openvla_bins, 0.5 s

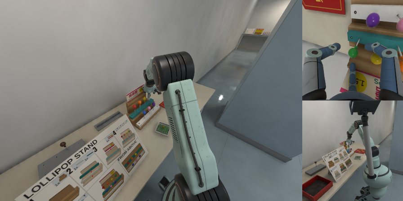R -15 -51 862, -3 44 90, -91 36 -21, 69, tips 0 -43 146, 37 21 146, -37 21 146. Base. Camera 670, 0 -77 -63

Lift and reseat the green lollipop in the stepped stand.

140 97 66 113 139 156 126 128 128 128 128 128 128 128 128 129 128 128 128
